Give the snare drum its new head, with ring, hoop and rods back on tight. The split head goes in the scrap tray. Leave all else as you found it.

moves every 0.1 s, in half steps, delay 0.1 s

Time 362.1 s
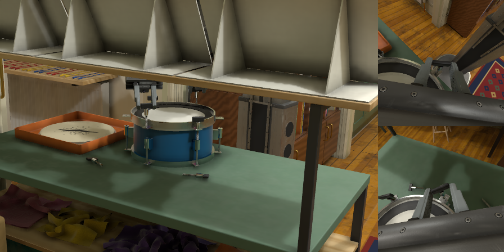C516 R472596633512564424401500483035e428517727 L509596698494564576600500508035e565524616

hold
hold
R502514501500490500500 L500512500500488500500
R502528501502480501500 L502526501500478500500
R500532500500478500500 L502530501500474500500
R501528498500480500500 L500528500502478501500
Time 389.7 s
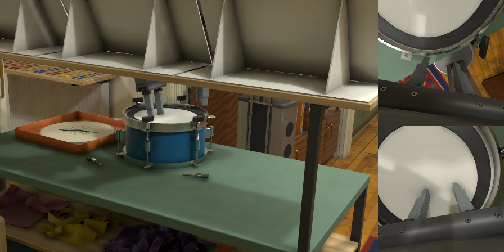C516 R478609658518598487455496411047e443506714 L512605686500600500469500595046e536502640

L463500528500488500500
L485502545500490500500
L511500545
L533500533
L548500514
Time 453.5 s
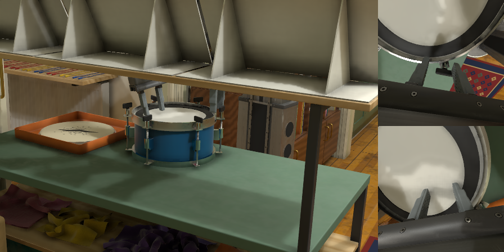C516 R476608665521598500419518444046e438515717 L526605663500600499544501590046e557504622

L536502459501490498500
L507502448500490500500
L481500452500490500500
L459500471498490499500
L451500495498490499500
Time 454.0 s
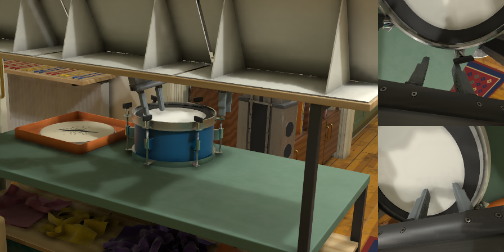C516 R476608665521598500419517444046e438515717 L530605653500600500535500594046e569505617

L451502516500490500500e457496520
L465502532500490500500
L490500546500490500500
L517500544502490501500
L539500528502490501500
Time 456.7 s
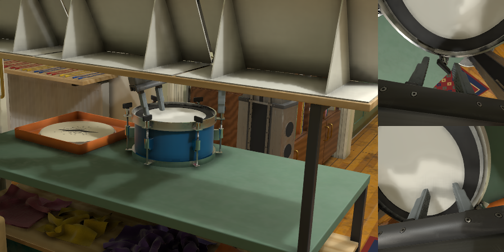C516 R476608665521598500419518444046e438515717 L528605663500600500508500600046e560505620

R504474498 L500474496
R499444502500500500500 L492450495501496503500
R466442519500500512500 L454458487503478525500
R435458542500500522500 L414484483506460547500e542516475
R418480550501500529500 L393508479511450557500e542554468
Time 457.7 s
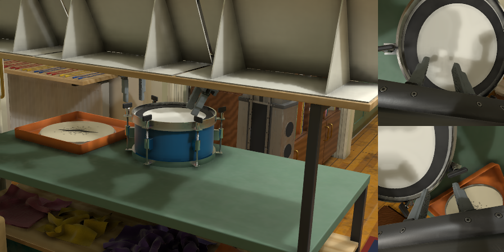C516 R459603675500600500417500444046e433506724 L505606657457590500472486595046e572518614

R541500462500508500500
R528498449498506499500 L502510501
R500500445500506500500 L502510501503500499500
R470502454500508500500
R453502484498508499500
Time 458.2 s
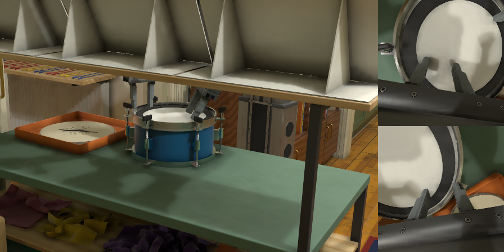C516 R465605666500600501414500449046e441509715 L505608657456590499472487595046e572520614

R449500513500506500500
R458500535499506502500e465490532
R477500547499508502500e463490536
R507500548500508500500e477492525
R535502539501508498500
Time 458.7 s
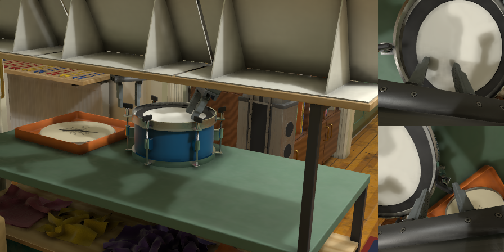C516 R455604669500600500410500455046e435508721 L505608657456590499472487595046e572520613

R549500512503508499500
R551500483502506501500
R541500458500506500500
R520500446501508498500
R491500447501508498500
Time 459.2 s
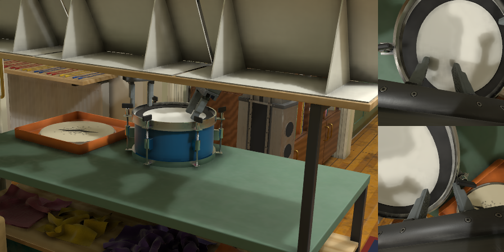C516 R466605670499600500408499462046e438508717 L505608657456590499472487595046e571520614

R466500457500506500500
R451500483497506501500
R449500513497506501500
R462500537499508502500
R482500550500508500500
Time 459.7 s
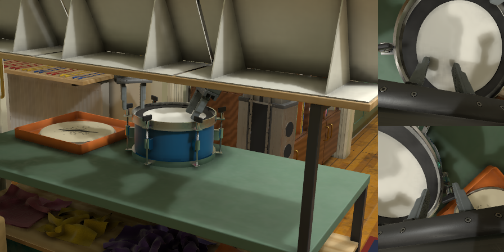C516 R458605663500600500405500468046e440510716 L505608657456590499472487595046e572520614

R512500548500508500500
R537500535500508500500
R551500506502506501500
R550500477503506499500
R537500457501508498500
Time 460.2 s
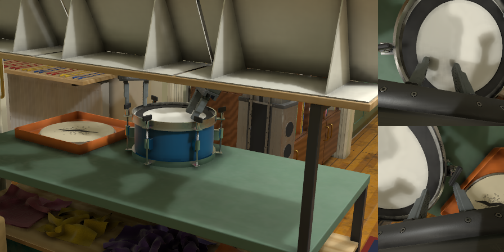C516 R462605673499600500403499475047e435509721 L505608657456590499472487595046e572520613

R515500448500508500500
R486502448500506500500
R464502460500506500500
R451502488498508499500
R450500515498508499500
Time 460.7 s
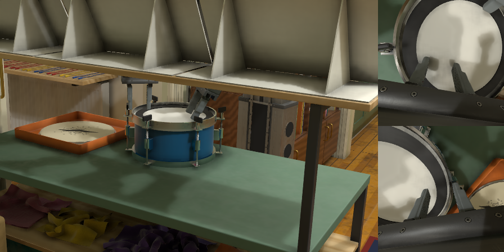C516 R463605661500600501402500482046e443511713 L505608657456590499472487595046e571520614

R465500539500506500500
R488500549499506502500e466490535
R516500546500508500500e477490525
R538500534500508500500
R550500504502508501500
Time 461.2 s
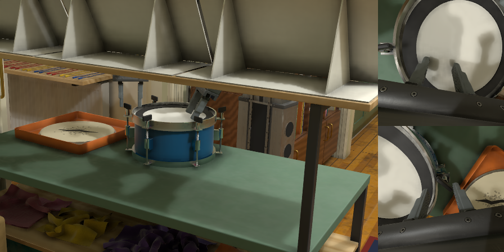C516 R458605670500600500401500489046e435510721 L505608657456590499472487595046e572520613

R549500475503506499500
R534500455501506498500
R511502445500508500500
R483502449500508500500
R461500461498506499500
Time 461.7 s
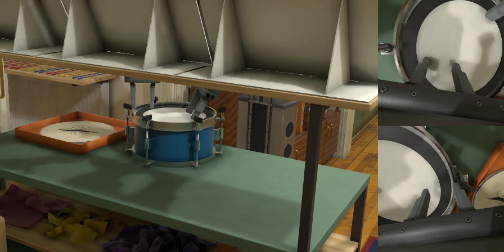C516 R467605664500600501400500496046e442511714 L505608657456590499472487595046e571520614

R449500491498506499500
R451500521499506502500 L502504501
R467500541 L502478501
R492500550500500500500 L509448504503498495500
R522498547 L546442518509480475500
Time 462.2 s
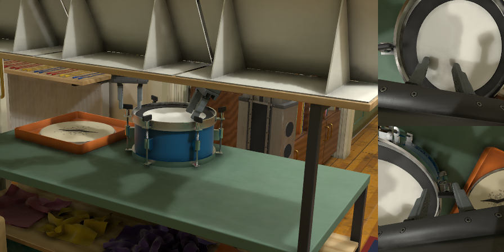C516 R456605664500600500400500501046e438512717 L505606656456590500472487595046e572518613

R535498534500506500500 L589456531514460452500
R502500497500534500500 L610480532512450441500e452422538
R463500465500564500500 L608504529506452442500
R465500466501578498500e509506489 L566534516503470462500
R485502486501576498500e506496494 L525552506501488484500
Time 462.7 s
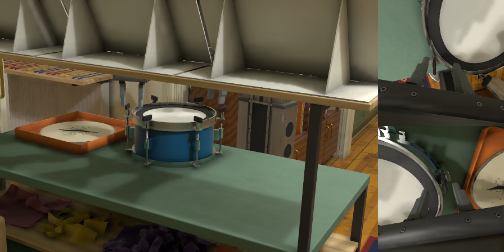C516 R456604667500600500403500526046e435513719 L526598663493600500439496579046e564500620

R498502496500546500500e505494496 L506540502
hold
R502498504499502502500
hold
hold
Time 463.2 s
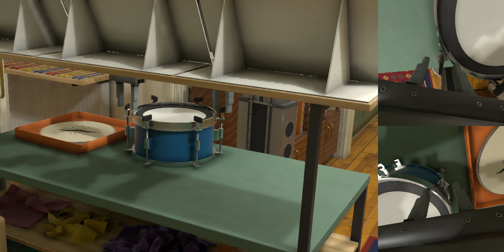C516 R455605665500600500419500558046e436512719 L529605664500600500435500576046e560506621

hold
hold
hold
hold
hold
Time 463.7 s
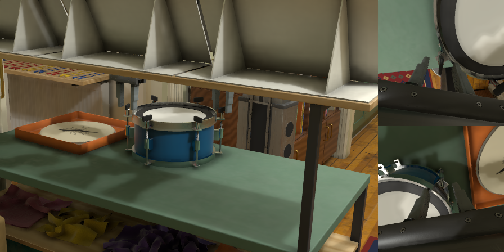C516 R455605665500600500419500558046e436512719 L529605664500600500435500576046e560506621

hold
R500500500500500500460 L500500500500500500460
R500500500500500500460 L500500500500500500460
R500500500500500500460 L499500502500500500460
R500500500500500500464 L499500502500500500470
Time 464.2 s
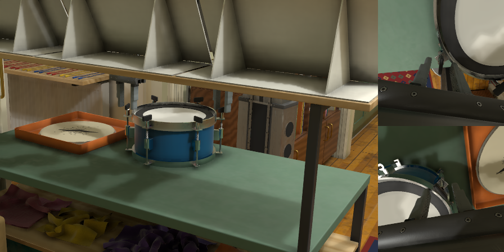C516 R455605665500600500419500558036e436512719 L529605664500600500435500576030e560506621

hold
hold
R500500500500506500500 L499498502500508500500
R502500501500542500500 L500498500500542500500
R502500501500582500500e500502500 L501498498500580500500
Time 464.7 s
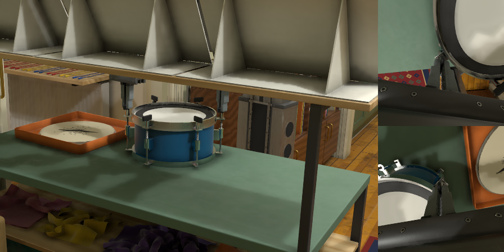C516 R455605665500600500420500560006e436512719 L529605664500600500437500578006e559506621

R502500501500600500500e500500500 L501498498500600500500
R502500501500602500500e500500500 L501498498500602500500
R503500499500604500500 L500498500500604500500
R503500499500600500500e500500500 L500498500500600500500
R501500498500594500500e505494496 L502498501500594500500
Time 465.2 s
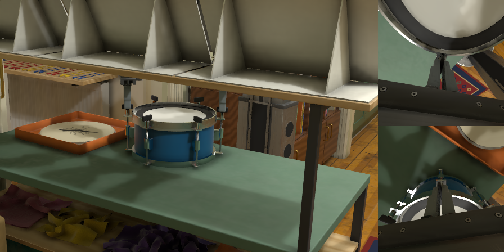C516 R454605665500600500492500600006e436513719 L529605664500600500516500599006e560506621

R501500498500580500500 L502498501500580500500
R501500498500552500500 L501498503500552500500
hold
hold
hold
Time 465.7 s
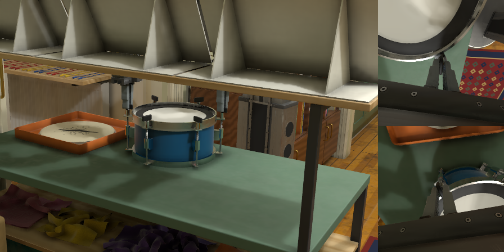C516 R455605666500600501544499590009e436513719 L529605664500600499564500577009e560506621

R501500498498506499521 L501498503500506500521
hold
hold
hold
hold
